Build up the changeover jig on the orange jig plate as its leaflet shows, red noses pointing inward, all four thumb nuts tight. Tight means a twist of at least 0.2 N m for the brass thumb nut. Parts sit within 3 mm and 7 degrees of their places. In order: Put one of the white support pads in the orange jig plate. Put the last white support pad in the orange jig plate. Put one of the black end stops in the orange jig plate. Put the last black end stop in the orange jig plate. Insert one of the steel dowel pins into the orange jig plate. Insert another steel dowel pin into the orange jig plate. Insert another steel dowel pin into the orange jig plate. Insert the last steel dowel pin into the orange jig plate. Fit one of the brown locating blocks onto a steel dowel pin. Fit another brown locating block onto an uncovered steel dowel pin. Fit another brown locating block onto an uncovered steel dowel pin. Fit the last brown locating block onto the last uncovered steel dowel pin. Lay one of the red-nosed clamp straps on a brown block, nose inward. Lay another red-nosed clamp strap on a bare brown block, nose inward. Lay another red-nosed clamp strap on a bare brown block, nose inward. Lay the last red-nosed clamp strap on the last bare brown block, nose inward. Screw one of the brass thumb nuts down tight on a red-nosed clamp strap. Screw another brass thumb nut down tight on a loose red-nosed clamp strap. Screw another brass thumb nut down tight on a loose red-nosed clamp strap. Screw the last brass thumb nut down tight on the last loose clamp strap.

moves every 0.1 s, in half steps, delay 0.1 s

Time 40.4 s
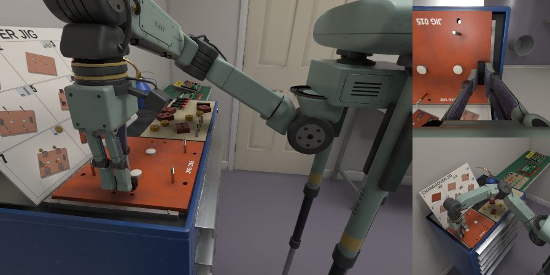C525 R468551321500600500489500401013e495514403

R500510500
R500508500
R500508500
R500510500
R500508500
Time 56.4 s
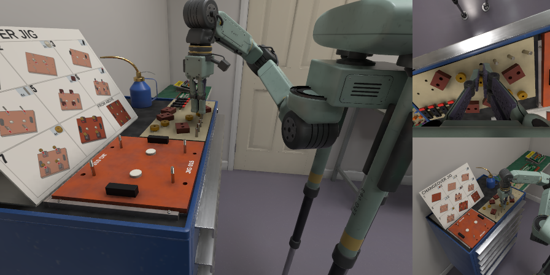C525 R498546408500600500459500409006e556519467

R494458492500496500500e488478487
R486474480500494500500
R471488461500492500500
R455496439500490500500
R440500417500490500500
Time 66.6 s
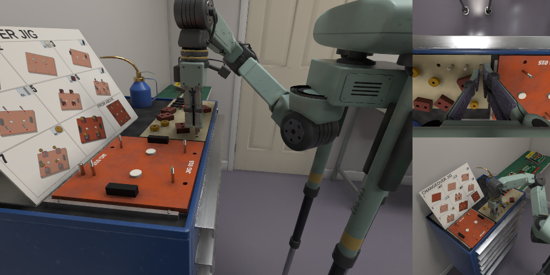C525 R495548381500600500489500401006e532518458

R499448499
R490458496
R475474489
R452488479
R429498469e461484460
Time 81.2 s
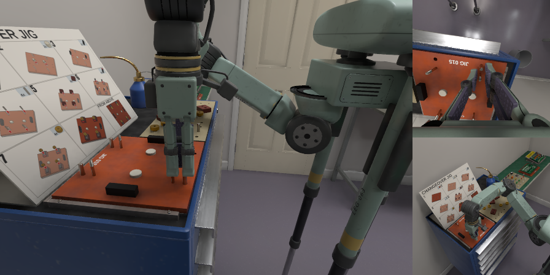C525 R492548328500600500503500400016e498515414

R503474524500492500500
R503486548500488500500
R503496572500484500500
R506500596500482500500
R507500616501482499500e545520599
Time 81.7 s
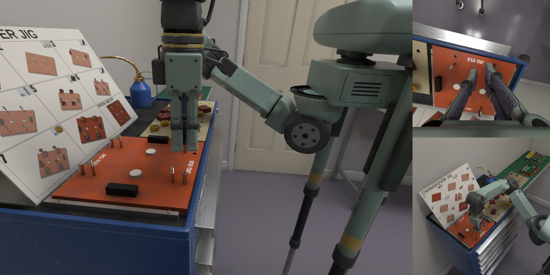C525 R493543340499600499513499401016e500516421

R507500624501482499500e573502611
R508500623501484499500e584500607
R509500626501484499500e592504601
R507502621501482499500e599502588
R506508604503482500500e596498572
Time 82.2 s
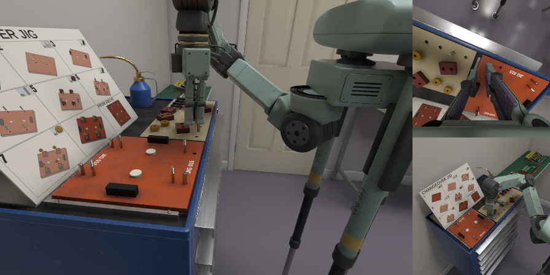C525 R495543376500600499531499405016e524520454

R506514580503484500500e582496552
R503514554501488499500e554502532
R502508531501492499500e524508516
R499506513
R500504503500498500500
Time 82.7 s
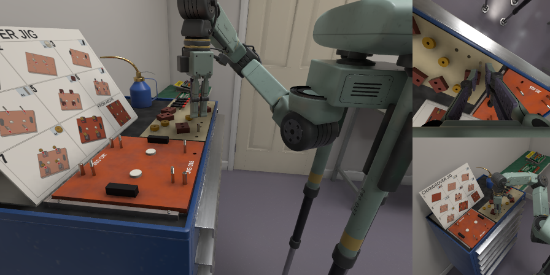C525 R496545389500600500540500408016e536521461

hold
R500500500
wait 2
R500510500
R499520499
R499524499
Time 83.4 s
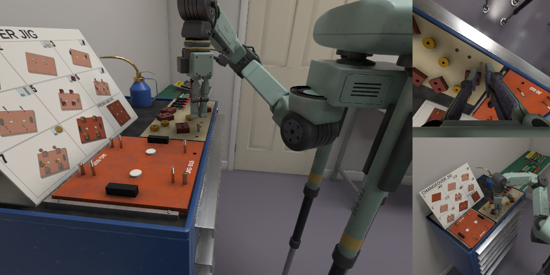C525 R496547389500600500540500408016e536523462

R500524500
R501522501
R500520500
R500516500e509494502
R500510500e517482502
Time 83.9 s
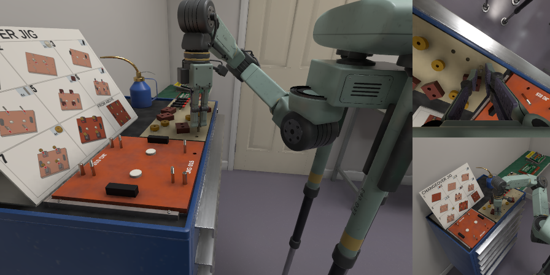C525 R496553389500600500540499408016e536525463

R500506500e518480500
R500504500e515484498
Re510490498
hold
hold
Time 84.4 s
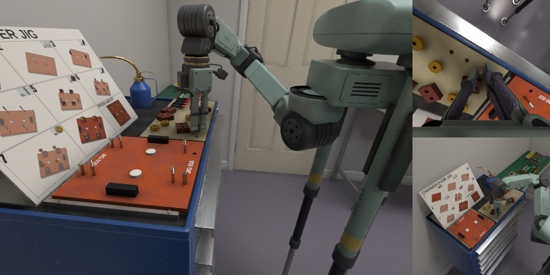C525 R496554389500600500540500408016e540521463

R500500500500500500484
hold
hold
hold
hold
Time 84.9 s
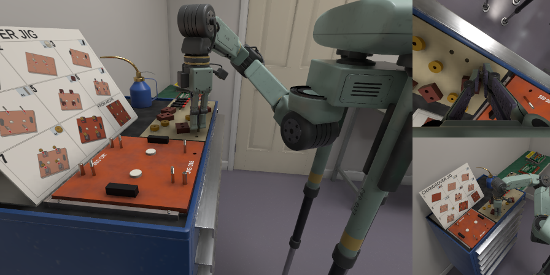C525 R496554389500600500540500408008e540521463

hold
hold
hold
hold
hold
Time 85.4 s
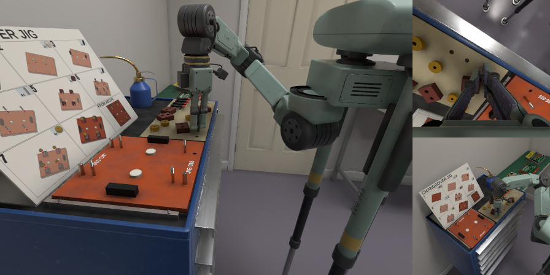C525 R496554389500600500540500408007e540521463

R500492500
R500482500
R500466500
R500454497
R499448489501506501500
R499448477500512500500e499454475
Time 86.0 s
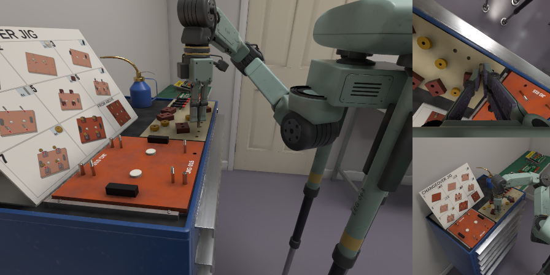C525 R496548389500600500540500408007e539519462

R500458455500520500500e494444462
R497472431500524500500e477446453
R496488405500526500500e436476443
R495496391500526500500e410494433
R497502401500524500500e414502434
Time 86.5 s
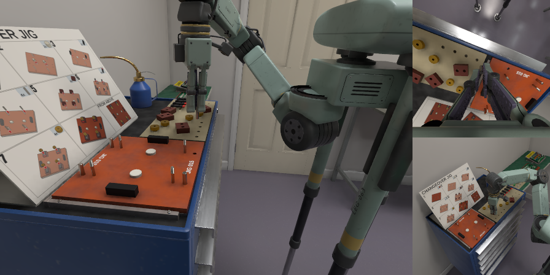C525 R495538374500600500523500403007e533507451

R500500419499524501500e432506444
R500500449497520500500e453510463
R498504472497514500500e472510480
R498522487e486514495
R501538496
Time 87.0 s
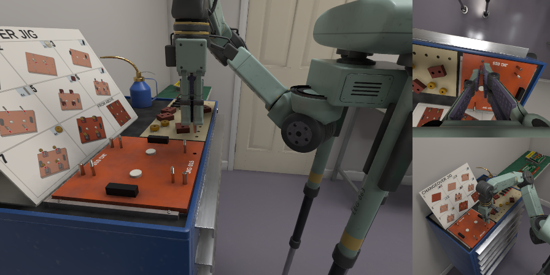C525 R495538356500600500504500400007e516508438

R500540500500500500500
R499532501
R500524500
R500516500
R500508500
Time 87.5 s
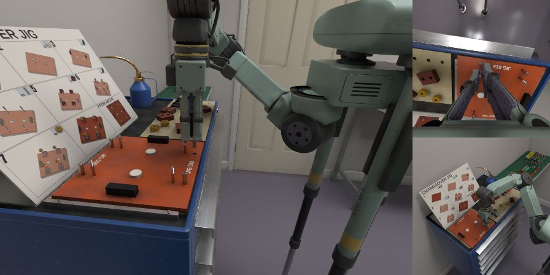C525 R495548355500600500503500400007e515512440

R500504500
hold
hold
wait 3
R499504501
R499510501
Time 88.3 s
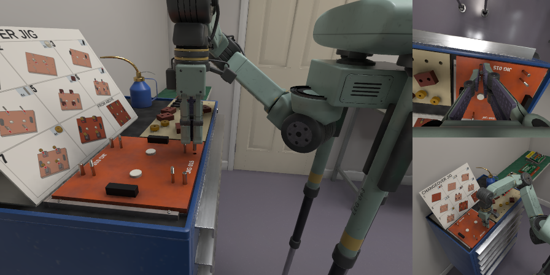C525 R495548355500600500503500400007e515513440

R500512500
R500510500
R500508500
R500508500
R500510500
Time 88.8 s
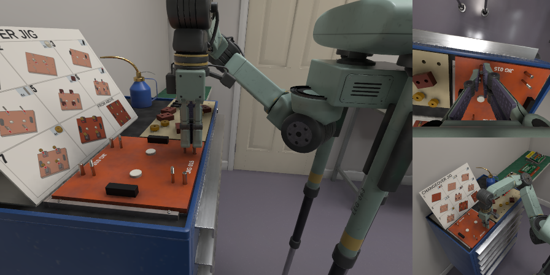C525 R495551356500600500503500400007e514514441

R500510500
R500508500
R500506500
R499504499
hold
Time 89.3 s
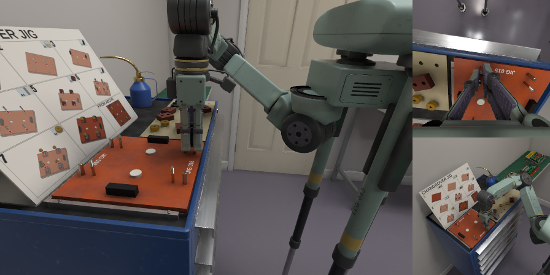C525 R495553356500600500503500400007e514515441

hold
R499500501500500500510
R499500501500500500509
hold
hold
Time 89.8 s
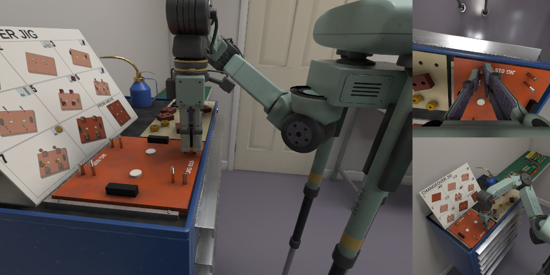C525 R495553356500600500503500400014e514515441

hold
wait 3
R501492499
R500482500
R500466500
R500456503500502500529
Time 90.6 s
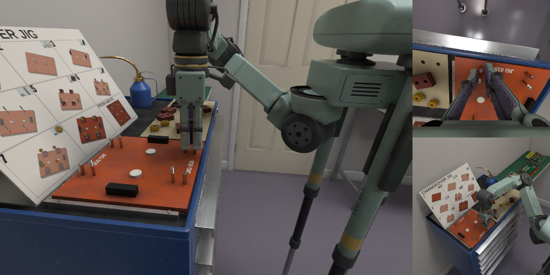C525 R495550356500600500503500400016e514514441

R501462511500506500500
R501474525500510500500
R503488551500520500500e539496537
R504496576500530500500
R507500603500538500500
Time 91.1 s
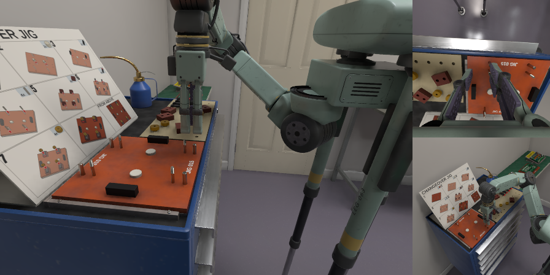C525 R495543366500600500489500401045e522512447

R509500626500544500500
R509500631501546499500e598526574
R509500634501548499500e603524565
R509500634503548500500e611516553
R509500637503550500500e624500538
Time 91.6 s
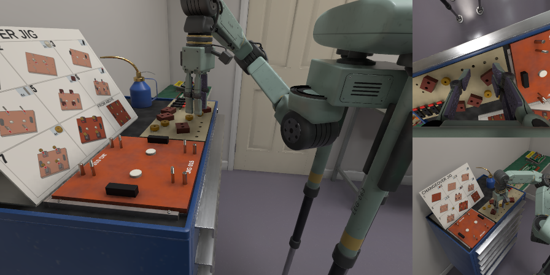C525 R498543397500600499452499412045e543518463

R509500631501548499500e613500523
R507502627501546499500e604496512
R506512610503540500500e588492503
R505520590503534500500e565498502
R503522559503526500500
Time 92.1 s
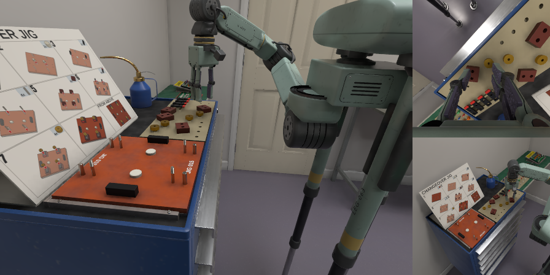C525 R500545431500600499419500441045e575519469

R500516533501516501500
R499510513
R499504504500502500500
hold
R500500500
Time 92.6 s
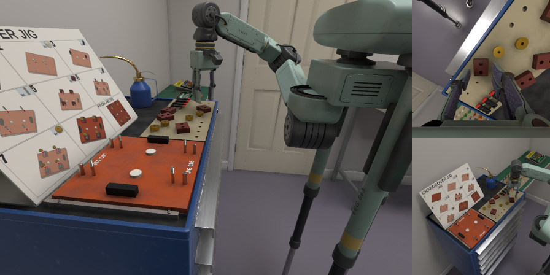C525 R500548436500600499415499447045e577521470

hold
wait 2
R500514500
R501526499
R501530499500498500500
R501526499
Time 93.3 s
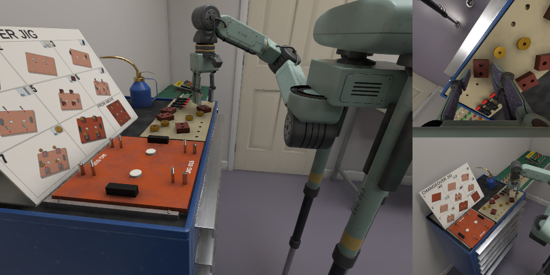C525 R501551436500600500415500447045e578522471

R500520500
R500514500
R500510500
hold
hold
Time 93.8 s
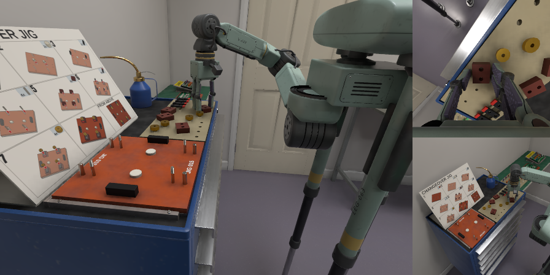C525 R501556436500600500415500447045e578525472

R500500500500500500481
hold
hold
hold
hold
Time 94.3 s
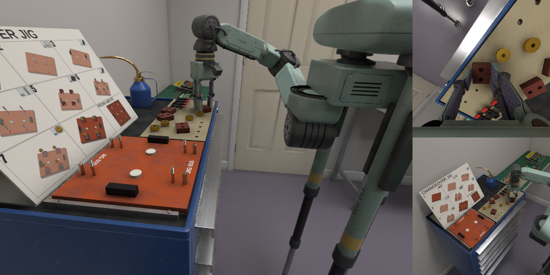C525 R501556436500600500415500447035e578525472

hold
hold
hold
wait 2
R500492500
R500484500
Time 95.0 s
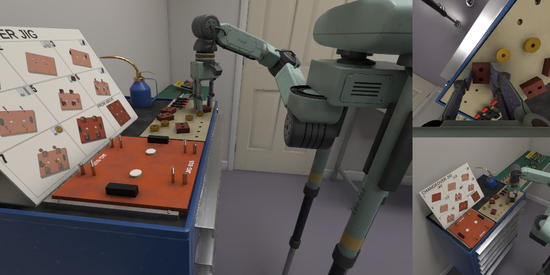C525 R501556436500600500415500447035e578525472

R500468500
R499456499e495472488
R495450490501494499500e485468487
R490452478500488500500e466484493
R478462459500482500500e446488495
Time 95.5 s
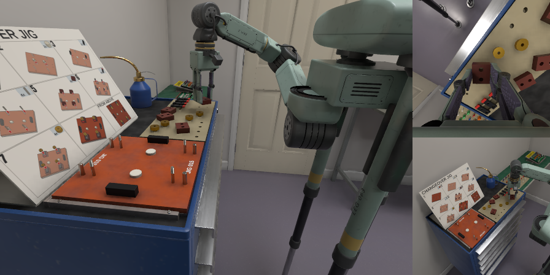C525 R500545434500600500417500444035e574519469

R467474435500478500500
R457488413501476499500
R447496397500476500500
R443502390499476501500
R443502387499476501500e397484459
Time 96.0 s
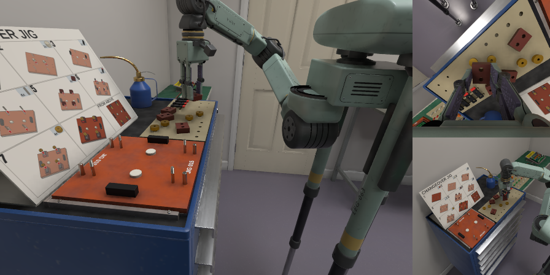C525 R491541416501600500429501430035e557514465

R445500387499476501500
R443500387499476501500
R443500387499476501500
R444500391499476501500
R444500388499476501500e399512424
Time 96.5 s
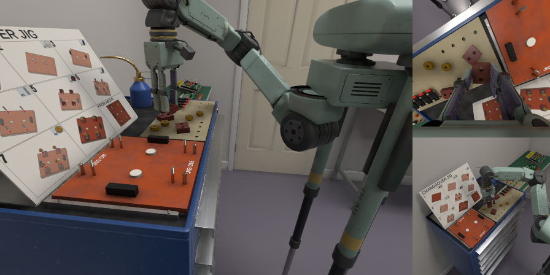C525 R475541387501600501446501416035e530509451

R443500390499476501500e405518418
R443502390499476501500
R443502387500476503500
R443502387499476504500
R443502390497476503500
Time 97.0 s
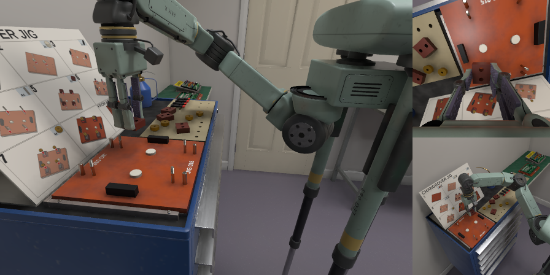C525 R459541354501600501468501405035e503511421

R449508407499476501500
R460516427499478501500
R475516453499482501500
R484510475499486501500
R492506491
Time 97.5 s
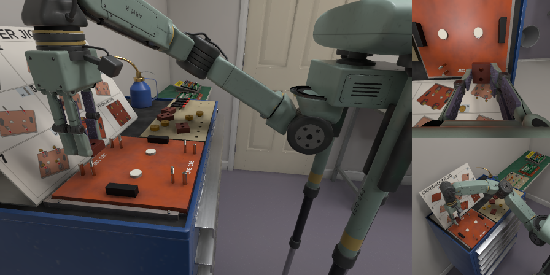C525 R449543334501600500487500401035e495514403

R497504497499498501500
hold
hold
hold
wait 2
R500504500
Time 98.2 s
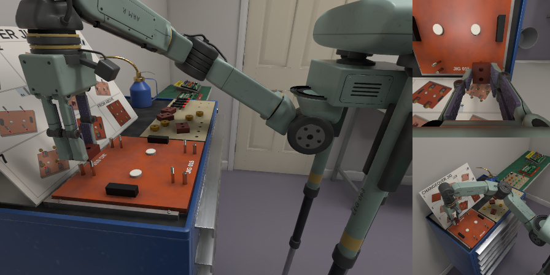C525 R448544333500600500489500401035e495514404

R500510500
R499512501
R499510501
R500510500
R500510500
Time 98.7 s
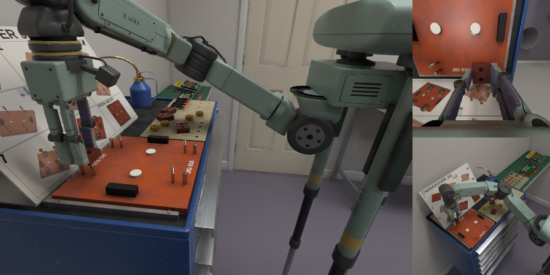C525 R448546333500600500489500401035e495516404

R500510500
R500510500
R500510500
R500508500
hold
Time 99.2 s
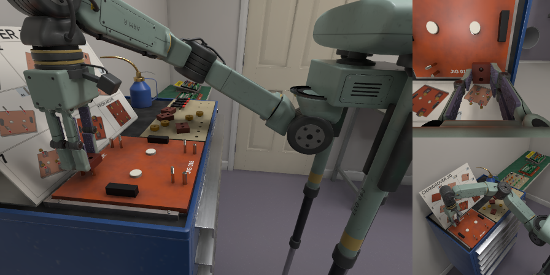C525 R448549333500600500489500401035e494517405

hold
hold
R500512500
R500522500
R500522500
R500516500
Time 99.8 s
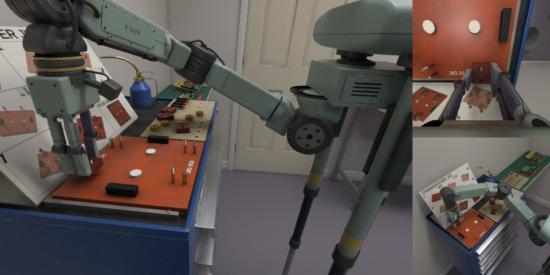C525 R448552333500600500489500401035e494518406

R500510500
R500506500500500500510
R500502500500500500509
hold
hold
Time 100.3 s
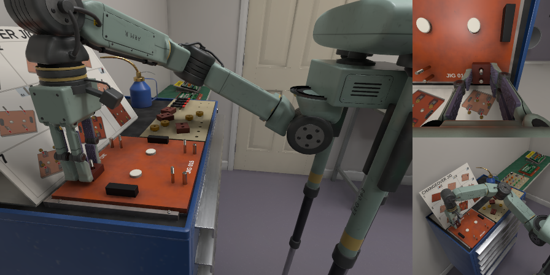C525 R448554333500600500489500401035e494519407

hold
hold
hold
hold
R500494500
R500488500
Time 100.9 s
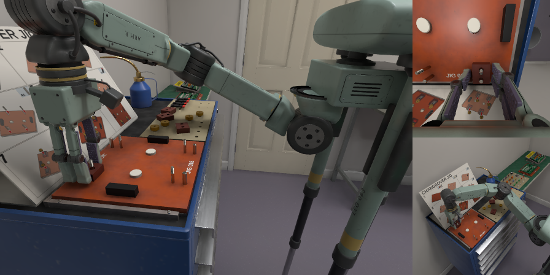C525 R448554333500600500489500401044e494519407

R500476500
R500468500
R500464500
R501464501500500500508
R502472510500506500500
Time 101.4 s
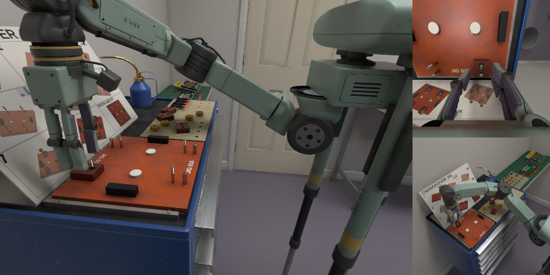C525 R448547333500600500489500401044e494516405

R507480522501512501500
R512490543500520500500
R518498564500524500500
R522500587500526500500e534488582
R529500603501526499500
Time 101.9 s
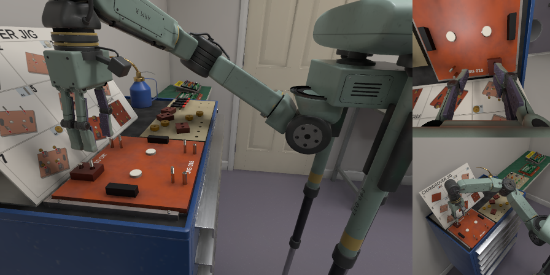C525 R452543347499600500472500404052e500513417

R531498613501526499500
R531500613499524499500
R530500610499524499500
R531500613501526499500
R531500613501526499500
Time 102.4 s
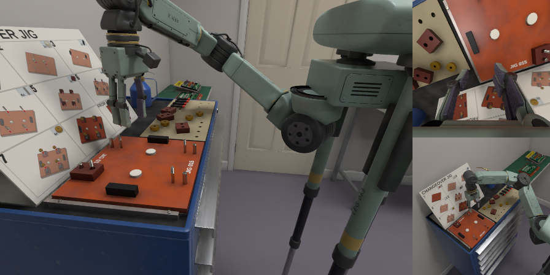C525 R460543374499600499452499412052e512513437

R529500612501526499500
R529500612500526497500e571506561
R530502610500526497500
R527512593501524499500
R521522572501522499500
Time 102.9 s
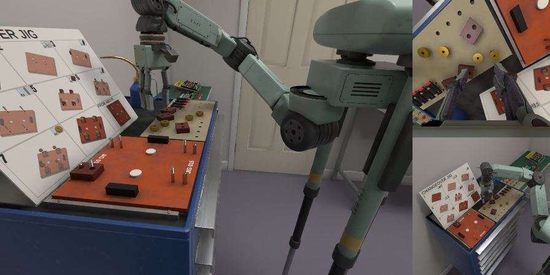C525 R468544405499600499431499428052e535516458

R513522546501518499500
R506516527501514499500
R502508513501508499500
R502504504
R500502500
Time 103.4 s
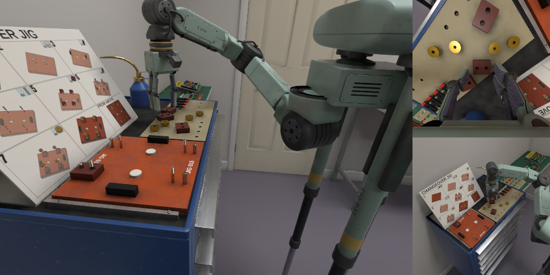C525 R470548412500600500423500436052e539518461

hold
hold
hold
R500512497
R500526497500498500500
R500530497
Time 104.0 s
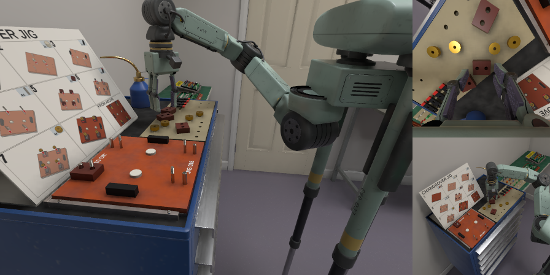C525 R470550412500600500424500436052e539519462

R501526499
R500520500
R500516500
R500510500
hold
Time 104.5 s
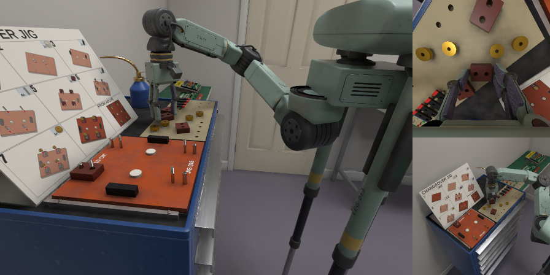C525 R470556412500600500424500435052e539522463

hold
R500500500499500501480
hold
R500500500500500500500
hold
